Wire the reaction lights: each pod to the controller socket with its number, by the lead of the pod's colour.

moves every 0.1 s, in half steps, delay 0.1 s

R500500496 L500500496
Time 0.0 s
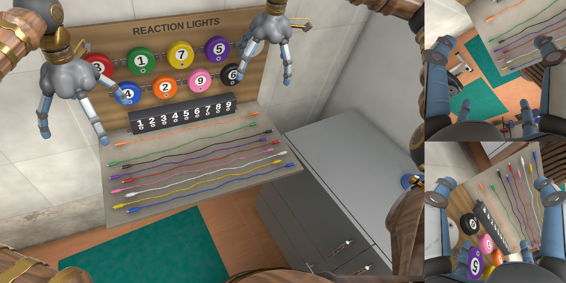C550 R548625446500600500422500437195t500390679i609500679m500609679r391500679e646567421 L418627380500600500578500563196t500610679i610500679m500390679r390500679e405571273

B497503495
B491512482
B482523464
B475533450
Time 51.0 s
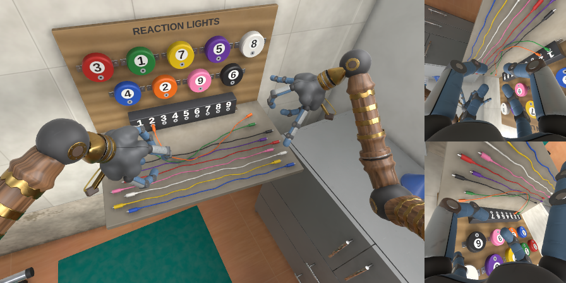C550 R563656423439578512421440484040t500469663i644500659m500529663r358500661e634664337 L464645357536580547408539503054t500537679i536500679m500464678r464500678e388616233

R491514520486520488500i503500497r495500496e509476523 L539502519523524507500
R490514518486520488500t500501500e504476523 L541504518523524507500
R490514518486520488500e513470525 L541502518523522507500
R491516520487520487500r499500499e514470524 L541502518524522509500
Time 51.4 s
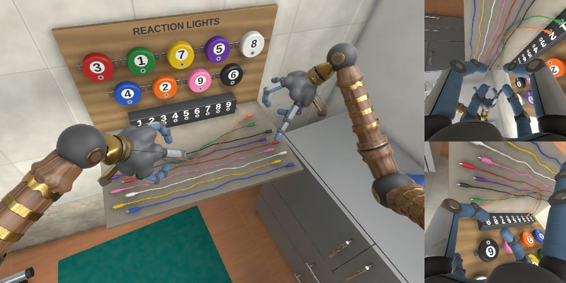C550 R561660428449586511414449506038t500471663i644500660m500529663r354500658e635658343 L474645362541574553409530529055t500538679i537500679m500463678r463500678e390620236

R492516521487522487500e504474523 L542502519524522509500
R491516520488522488500 L541502518522522510500
R491516520490522487500 L539504519523520512500
R490516518490522487500 L541502518525520511500
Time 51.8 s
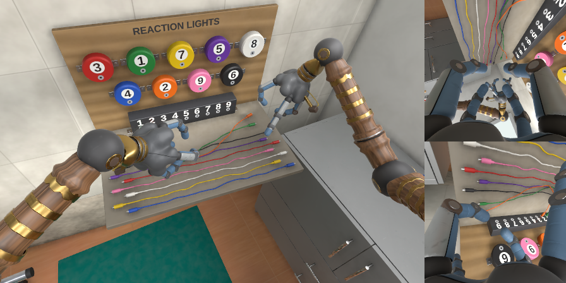C550 R560663433458590509413457523038t500471662i643500660m500529663r354500657e635652349 L483645367545568558413518546055t500538679i537500679m500463679r463500678e392623241

R491514520492522486500 L541502518525520511500
R491516520492522486500 L541502518525520511500
R491516520492522486500 L541502518526518512500
R491516520492524486500 L539502519526518512500
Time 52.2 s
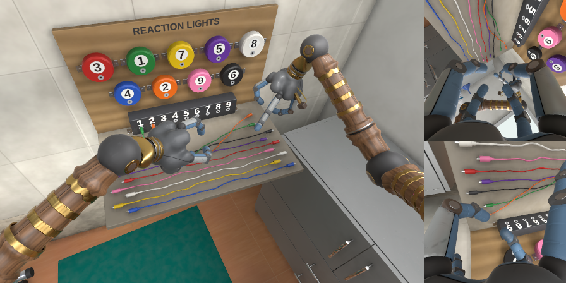C550 R559667438470595508415470543038t500471662i643500660m500529663r354500657e630648354 L494644372549560563422498562055t500538679i537500679m500463679r463500678e394626245

R490516518494524485500 L541502518526518512500
R491516520494524485500 L541502518526516512500
R491516520495524487500 L541502518526516512500
R491514520496522486500 L541502518526516512500
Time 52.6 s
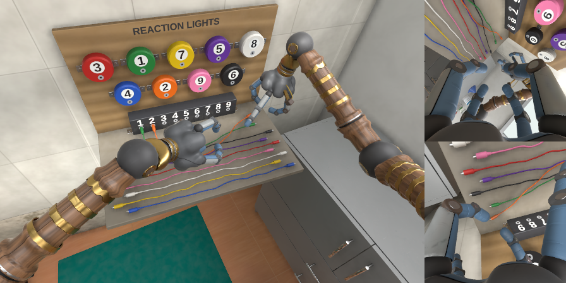C550 R557671443482598506422482560038t500471662i643500660m500529663r354500657e623643359 L503644377552553568432478570055t500538679i537500679m500463679r463500678e396629251

R492516521496522486500 L539502519527516514500
R489518521497522488500 L539502519527514514500
R490524522498518489500 L539502519527512514500
R489534525499512491500 L542502519527514514500
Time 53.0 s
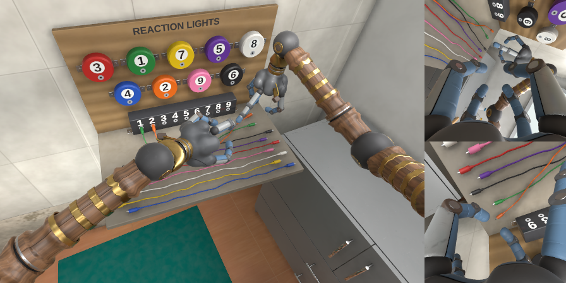C550 R556674448491599505431490571038t500471662i643500660m500529663r354500657e617638363 L512644381554546571442459571055t500538679i537500679m500463679r463500678e399631257

R487542529501506495500 L541502518527512514500
R488548530 L538502517527510514500
R487552529 L529502513521508511500
R486548527 L518502508514506508500
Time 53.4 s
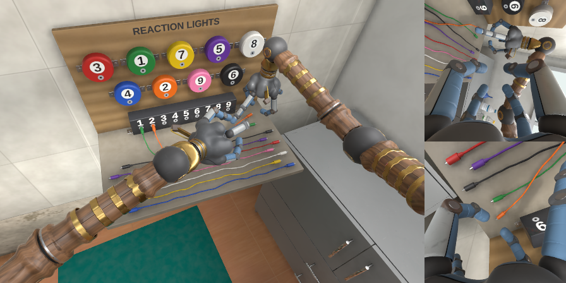C550 R554685455496600504435494575038t500471662i643500660m500529663r354500657e610635365 L522644386557536574456438564055t500538679i537500679m500463679r463500678e403634263

R488538523 L508502502509504504500
R492524514
R496512505
R500506500
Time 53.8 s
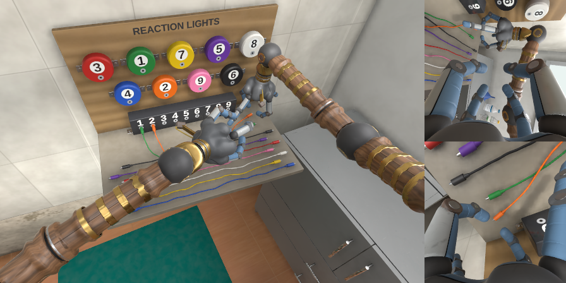C550 R552692460496600504435494575038t500471662i643500660m500529663r354500657e605632366 L524644388557534574459433562055t500538679i537500679m500463679r463500678e404635265

R499502498501500502500
hold
hold
hold
hold
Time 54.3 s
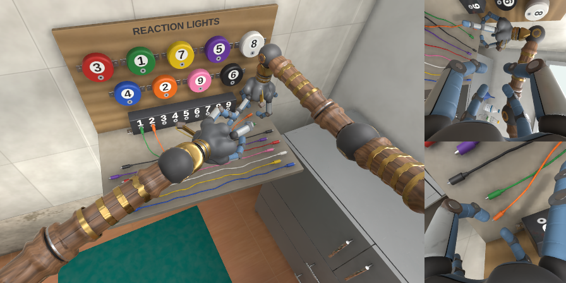C550 R552693461495600505435493575038t500471662i643500660m500529663r354500657e605632366 L524644387557534574459433562055t500538679i537500679m500463679r463500678e404635264

R500498496 L496502498
hold
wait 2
R497504499t500505500i503500498m500495500
R498508504
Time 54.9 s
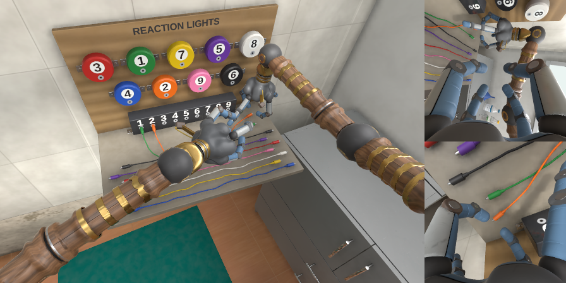C550 R552693460495600505435493575038t500472662i643500660m500529663r354500657e605633366 L524644388557534574459433562055t500538679i537500679m500463679r463500678e404635264

R497518507m500495500
R496526509502502499500t500504500m500495500
R496532509t500499500m500499499
R497532507t500502499i498500502m500496498r503500502
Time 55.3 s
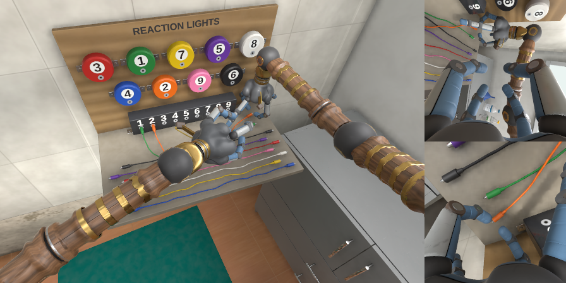C550 R551698463496600505435493576025t500478662i646500658m500523663r354500657e602632367 L524644388557534574459433562055t500538679i537500679m500463679r463500678e404635264

R498528501500500500500t500502500i501500500m500498500r501500500
R501522497499500498500t500501500i500500501m500499500
R501514495498500497500t500502499i497500503m500496498r502500502 L498500497
R502506492497500495500t500501501i500500499m500499501r498500499
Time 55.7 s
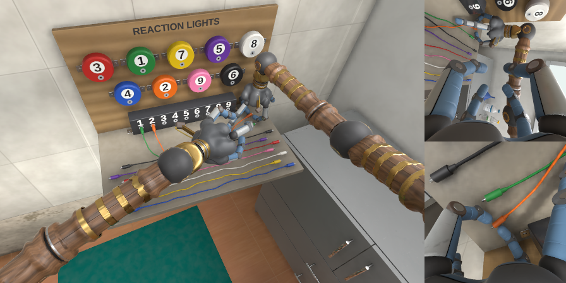C550 R551703464496600504435494576022t500479662i646500658m500521662r356500658e599631367 L524644388557534574459433562055t500538679i537500679m500463679r463500678e404635264

R502502492495500496500t500501500i500500499m500499499r499500500
R500500493495500496500t500502499i497500502m500497498r504500504
R501502495495500496500t500500502i502500499m500501501r500501500
Rt500499502m500501502r499500499
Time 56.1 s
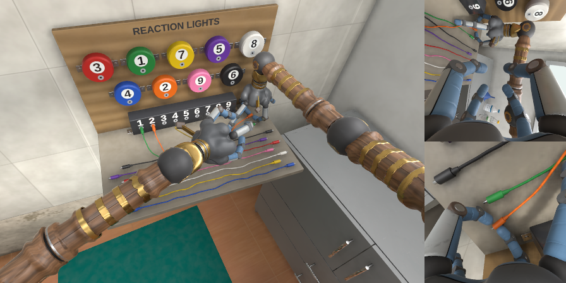C550 R552704463500600500435499576017t500481661i643500659m500518661r356500660e596628368 L524644388557534574459433562055t500538679i537500679m500463679r463500678e404635264

hold
Rm500502502
Rt500498502
hold
Rt500501501m500499501
Rt500504501m500496501
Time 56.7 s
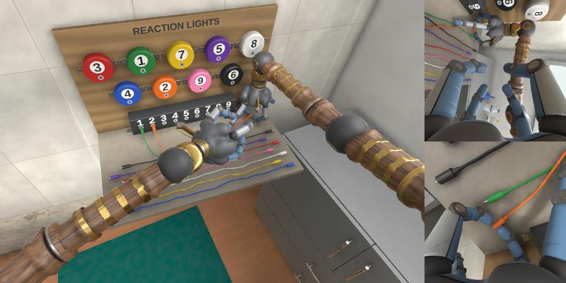C550 R552704463500600500435500576018t500481662i646500658m500519662r356500659e595627368 L524644387557534574459433562055t500538679i537500679m500463679r463500678e404635264

hold
Rt500505500m500495500
Rt500505500m500495500
Rt500501499m500498499
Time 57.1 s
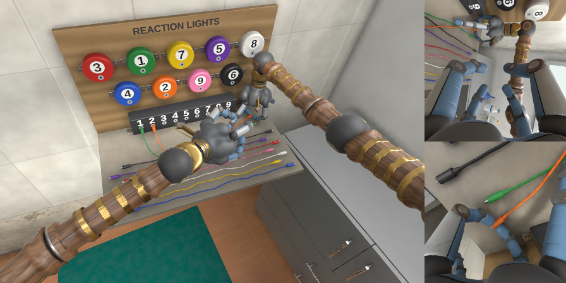C550 R552704463500600500435500576009t500486663i646500658m500515663r356500659e595627368 L524644387557534574459433562055t500538679i537500679m500463679r463500678e404635264

Rt500503497i498500502m500494495r501500500
Rt500505495i493500506m500490492r505500504
R500502496t500507495i490500508m500489492r508500506
R500498496i491500507r507500505
